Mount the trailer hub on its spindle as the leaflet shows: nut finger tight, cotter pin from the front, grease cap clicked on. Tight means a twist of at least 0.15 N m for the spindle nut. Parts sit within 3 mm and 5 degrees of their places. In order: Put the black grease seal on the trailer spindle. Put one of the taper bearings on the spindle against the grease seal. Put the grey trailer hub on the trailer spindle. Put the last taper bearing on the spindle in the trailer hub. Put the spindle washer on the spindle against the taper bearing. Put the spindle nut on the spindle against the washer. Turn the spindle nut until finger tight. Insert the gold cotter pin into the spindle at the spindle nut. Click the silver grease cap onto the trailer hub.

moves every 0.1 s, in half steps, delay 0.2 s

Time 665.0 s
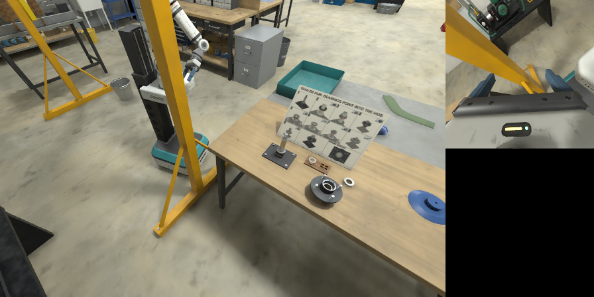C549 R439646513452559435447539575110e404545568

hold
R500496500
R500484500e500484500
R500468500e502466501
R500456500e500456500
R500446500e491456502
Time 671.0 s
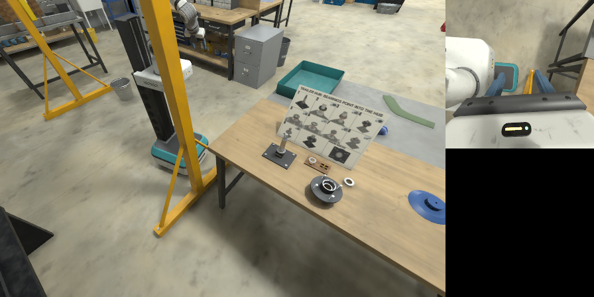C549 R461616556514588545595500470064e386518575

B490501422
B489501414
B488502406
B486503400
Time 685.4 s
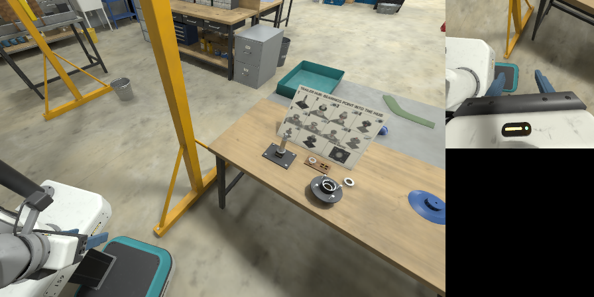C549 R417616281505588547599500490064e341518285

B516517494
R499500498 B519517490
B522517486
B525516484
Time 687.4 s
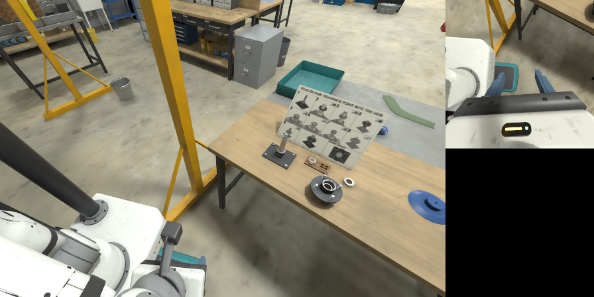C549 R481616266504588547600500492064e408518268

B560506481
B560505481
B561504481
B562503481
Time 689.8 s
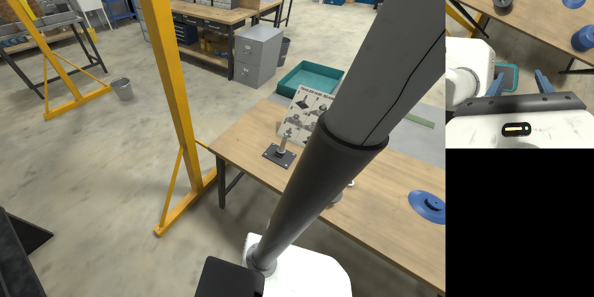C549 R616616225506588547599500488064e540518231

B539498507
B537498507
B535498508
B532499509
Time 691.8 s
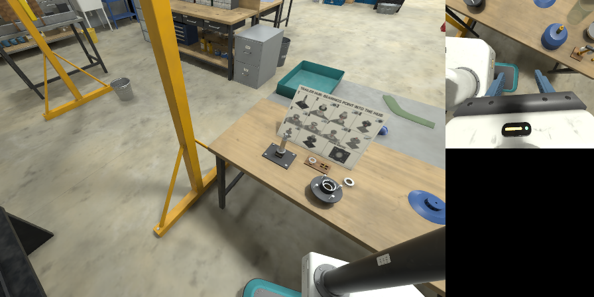C549 R660617213505588547599500489064e584518217

B511501565
B512500575
R498500499 B513501586
B514502597
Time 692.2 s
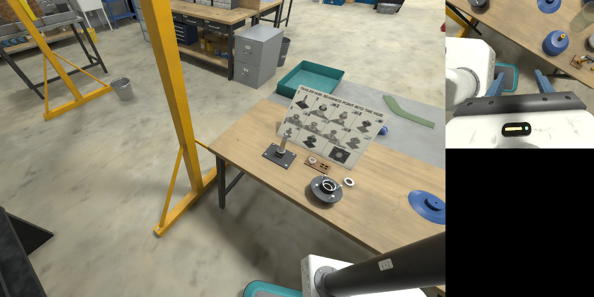C549 R664616221500588547600500499064e588518217

B515502606
B516502614
B518504620
R501500504 B519505625
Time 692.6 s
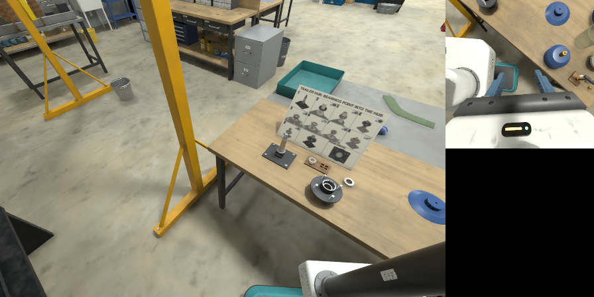C549 R667617234492588546599500517064e593518218

B517502625
B517502627
B520508622
B520507615
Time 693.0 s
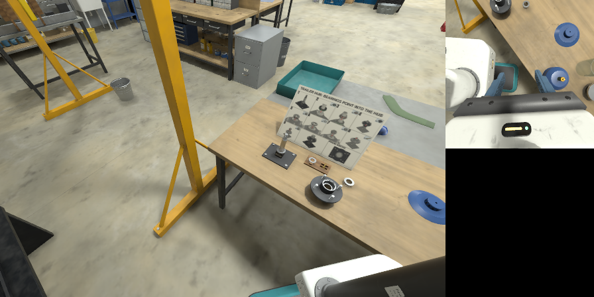C549 R667616254480588543591500541064e600518220

B517501605
B516503606
B518509597
B515505588
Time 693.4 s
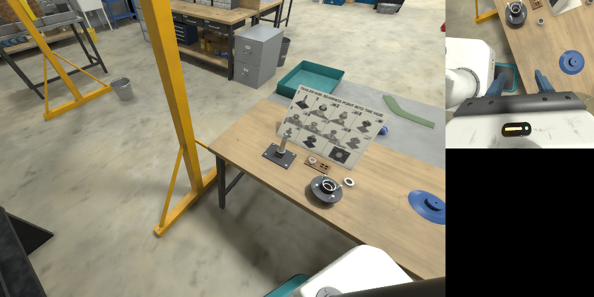C549 R662617274471588536579501562064e605518223

R503500497 B510501582
B512506574
B511509563
B509505554
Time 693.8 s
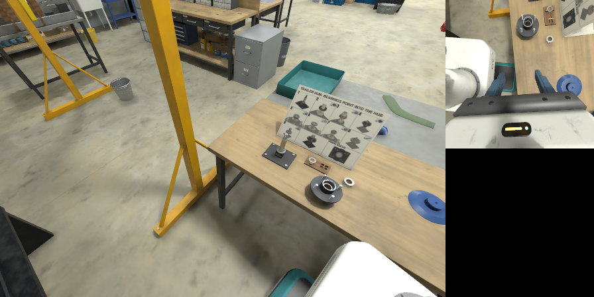C549 R653616290462588529560499580064e610518230

B508505548
B508508537
B505507528
R501502504 B502506520
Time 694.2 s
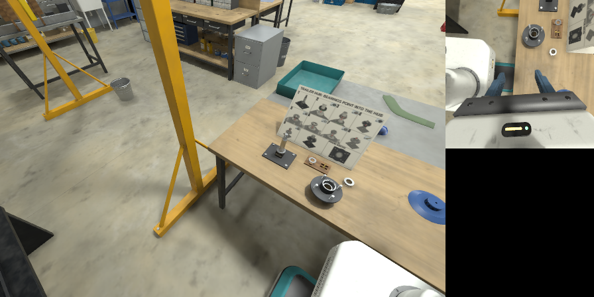C549 R645616300459588523547500588064e612518233

B501506514
R501500498
hold
hold
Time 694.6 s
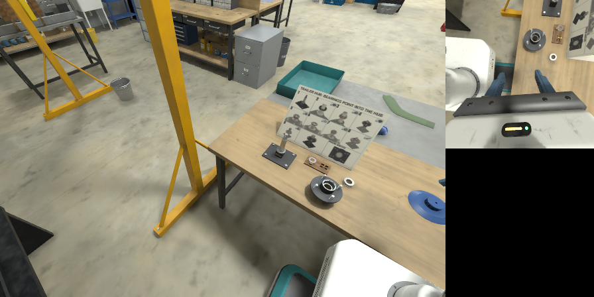C549 R643616303458588521544500590064e613518234

hold
hold
hold
hold
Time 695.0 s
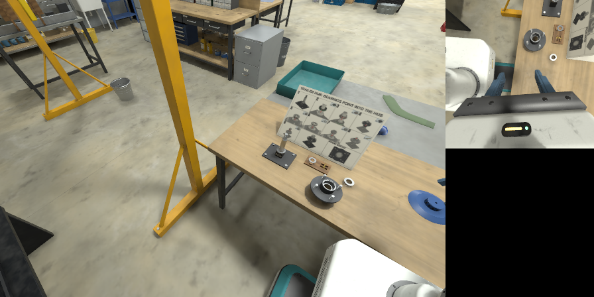C549 R643616304458588521544500590064e613518234

hold
hold
hold
B501500500
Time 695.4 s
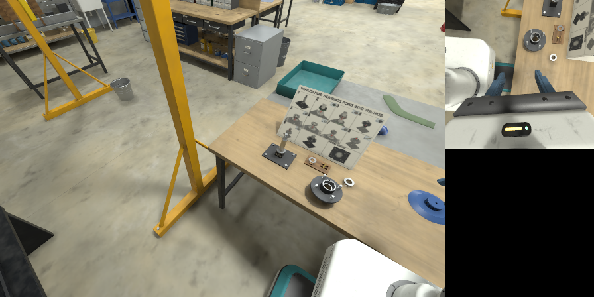C549 R643616304458588521544500590064e613518234

B505500499
B513500496
B522500493
B529499488
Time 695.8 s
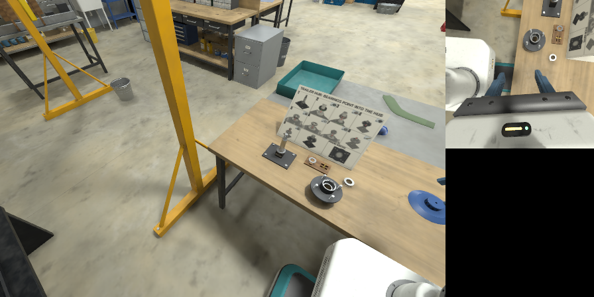C549 R644616305458588521544500590064e614518236

B536499483
B542498478
B547498474
B550497472
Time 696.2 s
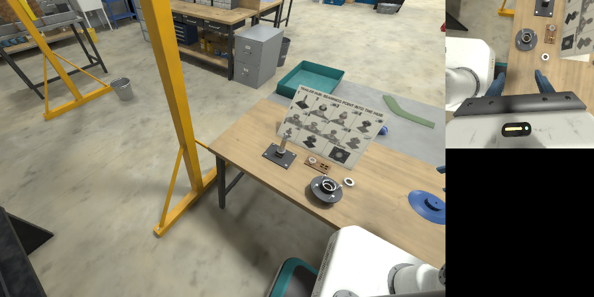C549 R654616317458588521545500589064e623518247

B552497471
B552497472
B551496473
B549496475
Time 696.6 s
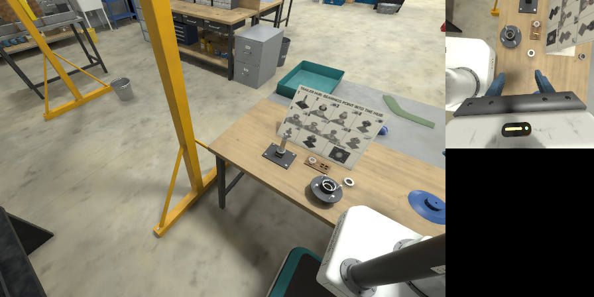C549 R670616333459588523549500587064e637518264

B545495478
B540495483
B534495488
B526495494
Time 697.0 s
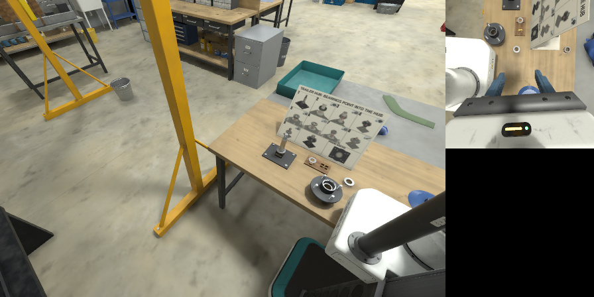C549 R687617345460588525554500584064e649518279

B518495500
B510494504
hold
hold
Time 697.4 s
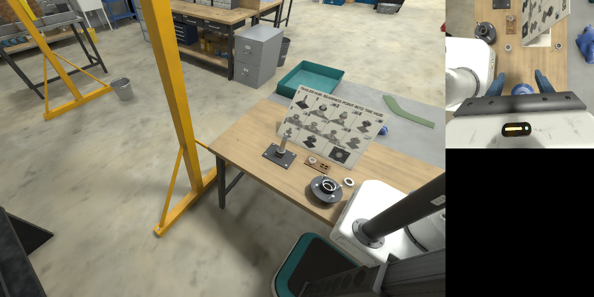C549 R694617350461588526556500583064e655518285

hold
hold
R496500513500498500500 B500500500
R489502530500496500500
R480504557500492500500
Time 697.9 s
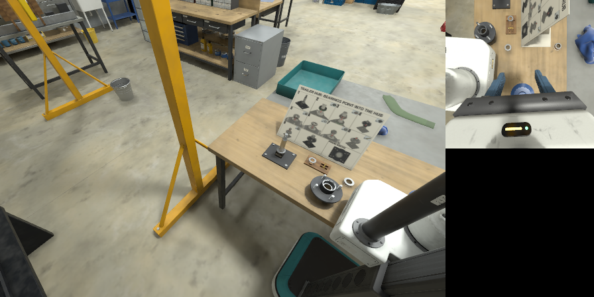C549 R694616351461588526555500583064e655518285

R472504577501488502500
R468504591501486502500
R466504598502486501500
R463504600502486501500
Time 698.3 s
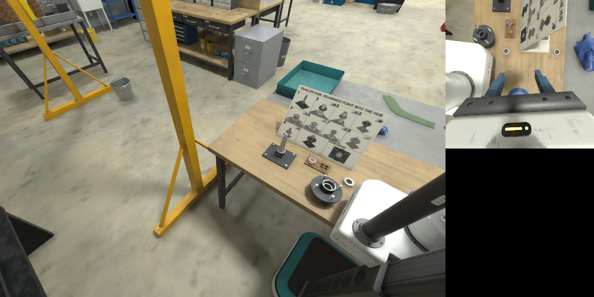C549 R689617363459588523549500587064e663518292

R463504600501486502500
R464504598501486502500
R463504600501486502500
R463504600503486503500
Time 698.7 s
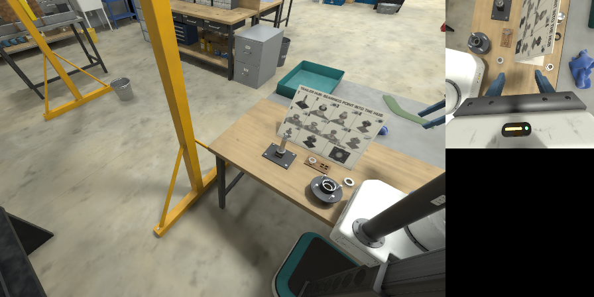C549 R682618384456588518540501592064e670519306

R465506600503486503500
R466506598501486502500
R464504598501486502500
R463504600502486501500
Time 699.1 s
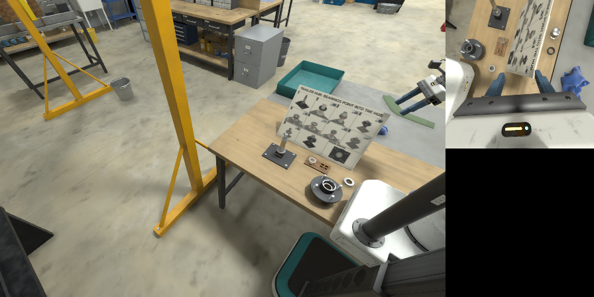C549 R675619402453587515531500595064e673522319

R466504598502486501500
R466508598501486502500
R466512598501486502500
R467524595501484502500
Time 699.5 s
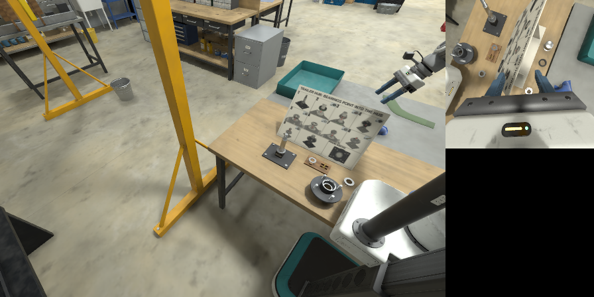C549 R667620423452587510521500598064e674530336

R467538588501484502500
R472558577501488502500
R478574564501492502500
R485588546
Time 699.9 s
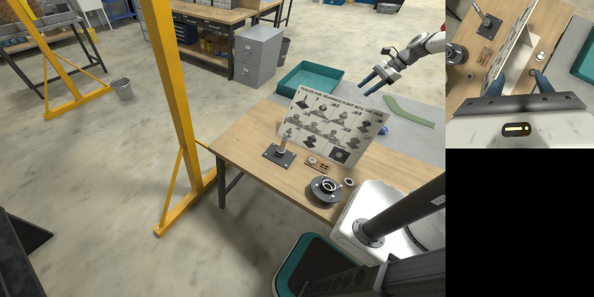C549 R659626445449586503508501600064e674546359

R489598530
R496602513502500501500
R499604504
R501604498
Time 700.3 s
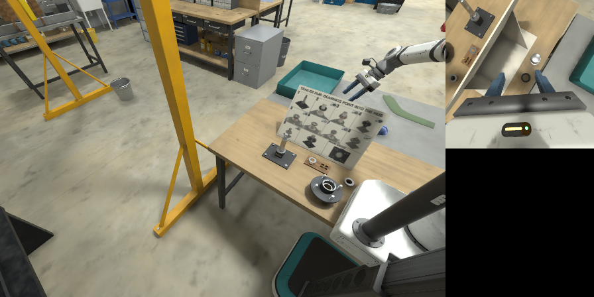C549 R656645454448586502505501600064e674558370

R501606498
R500606500
R500602500
R501588498
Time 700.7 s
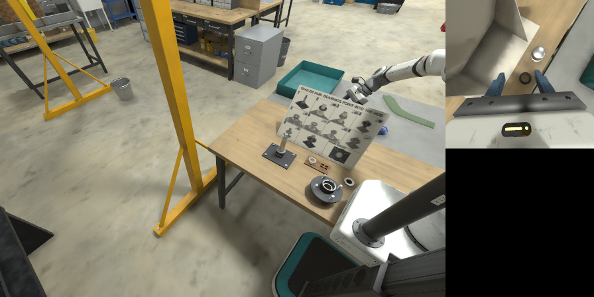C549 R656668454448585502505500600064e675569377

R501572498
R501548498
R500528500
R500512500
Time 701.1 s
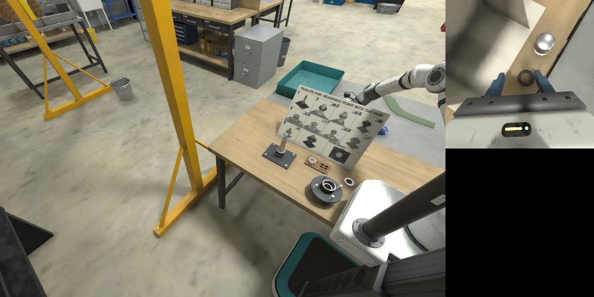C549 R656685454448585503505500600064e676578381

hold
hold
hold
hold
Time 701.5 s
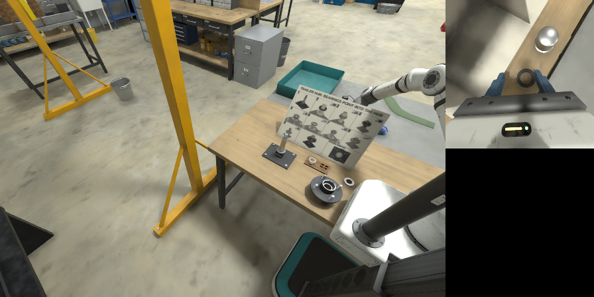C549 R656688454448586503505500600064e676579382

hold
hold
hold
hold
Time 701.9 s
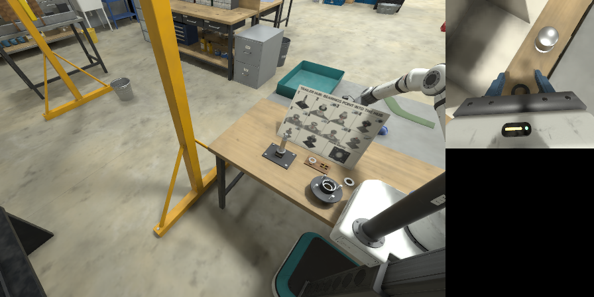C549 R656688454448586503505500600064e676579382

R511502499
R524504496
R541510495
R547516495
